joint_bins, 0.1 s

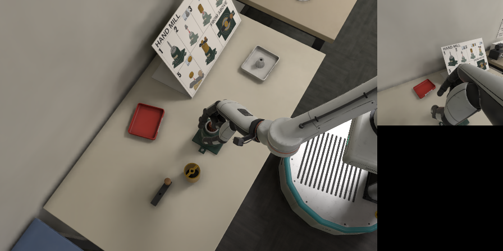R joints -41 15 104 -76 55 131, 664 327 1028, 49 36 -80, 59 -80 0, 14, tips 22 42 176, 23 93 177, 9 61 104, -14 57 93, -30 55 84. Torso joints 463. Camera 540 695 2119, 16 -32 -94, -93 -36 -3

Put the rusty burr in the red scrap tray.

137 119 142 123 112 134 30 128 125 128 128 130 129 128 128 128 128 128 128 128 128 128 128
